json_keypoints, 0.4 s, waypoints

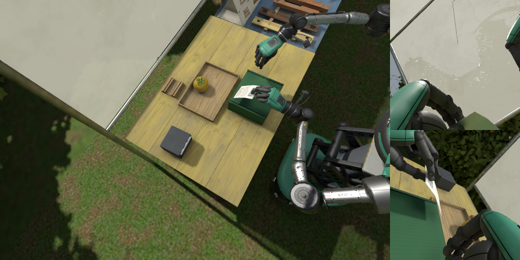R 630 -104 964, 13 22 -97, 49 83 26, 0, tips 15 41 124, 24 50 125, 6 50 125, -10 41 60, -21 40 55. L 591 55 988, 89 1 -46, -46 0 -89, 0, tips 15 -40 124, 23 -51 124, 6 -52 125, -10 -43 56, -22 -42 51. Base. Camera 520 545 1809, 25 -24 -94, -86 -50 -10
{"right": {"points": [614.6, -130.3, 1079.6, 624.9, -112.0, 961.0, 634.7, -95.4, 966.1], "thumb": [14.9, 41.2, 124.3], "index": [23.9, 50.0, 125.1], "middle": [6.1, 49.8, 125.0], "ring": [-9.6, 41.0, 60.4], "little": [-21.4, 40.2, 54.9]}, "left": {"points": [484.3, 53.7, 1043.6, 586.0, 55.0, 979.1, 595.3, 54.9, 996.8], "thumb": [14.5, -39.9, 123.9], "index": [22.9, -50.9, 124.4], "middle": [6.2, -52.0, 124.9], "ring": [-10.2, -43.0, 55.9], "little": [-21.7, -41.9, 50.9]}, "base": [0.0, 0.0, 0.000]}

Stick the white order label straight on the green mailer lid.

{"right": {"points": [614.4, -130.2, 1079.9, 624.9, -112.0, 961.4, 634.8, -95.4, 966.5], "thumb": [15.0, 44.7, 123.3], "index": [22.6, 47.9, 124.3], "middle": [6.0, 48.0, 124.2], "ring": [-9.7, 41.0, 60.9], "little": [-21.1, 40.2, 54.9]}, "left": {"points": [457.9, 2.8, 1038.3, 561.8, 3.3, 977.5, 570.5, 3.1, 995.5], "thumb": [14.0, -47.6, 121.4], "index": [22.0, -46.8, 123.0], "middle": [5.6, -49.0, 122.6], "ring": [-10.4, -43.3, 55.8], "little": [-21.3, -41.9, 50.8]}, "base": [0.0, 0.1, 0.000]}
